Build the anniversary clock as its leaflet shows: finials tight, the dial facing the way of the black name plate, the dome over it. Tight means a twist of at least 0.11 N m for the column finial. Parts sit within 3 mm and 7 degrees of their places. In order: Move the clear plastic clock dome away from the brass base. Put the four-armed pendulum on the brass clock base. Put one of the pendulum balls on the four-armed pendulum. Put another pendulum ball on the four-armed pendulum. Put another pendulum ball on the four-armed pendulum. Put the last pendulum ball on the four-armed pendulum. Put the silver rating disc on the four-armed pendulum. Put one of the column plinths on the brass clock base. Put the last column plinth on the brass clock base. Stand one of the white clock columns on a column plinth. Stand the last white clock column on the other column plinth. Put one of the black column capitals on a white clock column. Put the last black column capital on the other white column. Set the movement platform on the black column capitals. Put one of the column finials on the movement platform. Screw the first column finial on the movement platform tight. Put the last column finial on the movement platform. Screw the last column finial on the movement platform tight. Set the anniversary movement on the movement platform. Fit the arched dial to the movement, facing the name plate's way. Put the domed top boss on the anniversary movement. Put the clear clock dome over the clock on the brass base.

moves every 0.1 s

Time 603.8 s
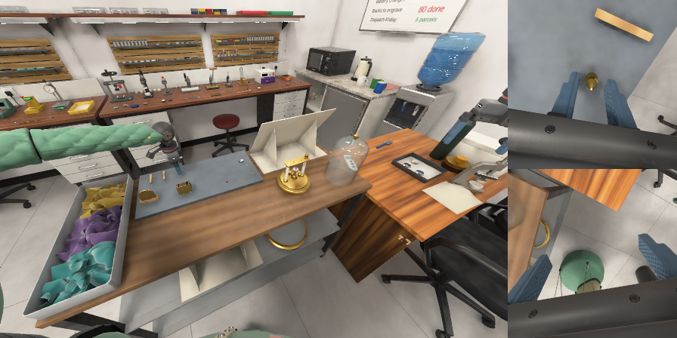C541 R663572355500600501588500453110e693549235 L405642407500600500448500585032e326553313 E504541

L500510499
hold
L499500499
L499499499500500500476
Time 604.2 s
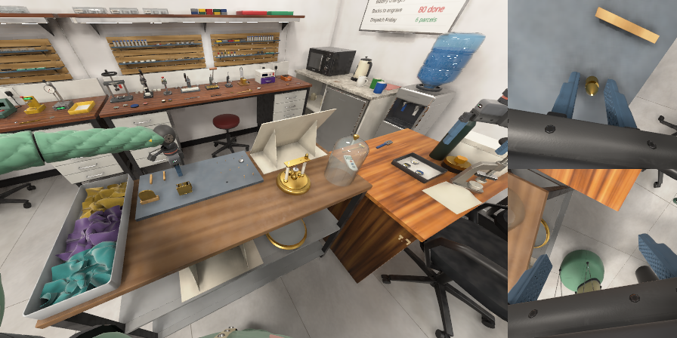C541 R663572354500600501588500453110e693549235 L405645407500600500448500585032e327554313 E504541

L499499499
hold
hold
L499498499
L499493499
